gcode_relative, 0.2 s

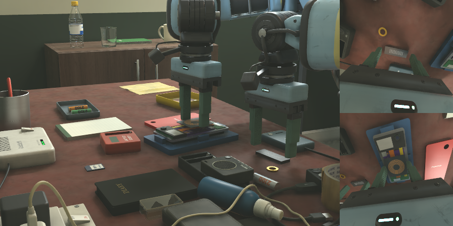R 558 18 50, 0 0 -100, 19 -98 0, 53. L 470 172 27, -1 0 -100, 19 -98 -1, 77. Camera 954 828 300, -37 -89 -26, -92 39 0

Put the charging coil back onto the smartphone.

T1 G91 G1 X0.0 Y-0.1 Z-4.9 A0.0 B0.0 C0.0 S47.0
T2 G91 G1 X-0.1 Y0.0 Z-6.5
